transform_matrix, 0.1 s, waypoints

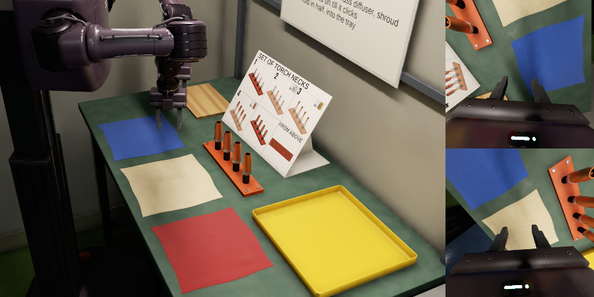R 305 50 162, 0 0 -100, 100 0 0, 51. L 308 250 161, 0 0 -100, -100 0 0, 51. Base. Camera 442 -1327 970, 2 84 -54, 100 0 3
right matrix: 0.003 1.000 -0.001 0.305 1.000 -0.003 -0.003 0.050 -0.003 -0.001 -1.000 0.162; gripper: 0.051
left matrix: -0.005 -1.000 -0.002 0.308 -1.000 0.005 -0.002 0.250 0.002 0.002 -1.000 0.161; gripper: 0.051
base: 0.000 0.000 0.000

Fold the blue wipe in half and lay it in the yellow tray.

right matrix: 0.009 1.000 -0.001 0.303 1.000 -0.009 -0.002 0.050 -0.002 -0.001 -1.000 0.162
left matrix: -0.001 -1.000 0.000 0.306 -1.000 0.001 -0.001 0.251 0.001 0.000 -1.000 0.161
base: -0.013 -0.006 0.152
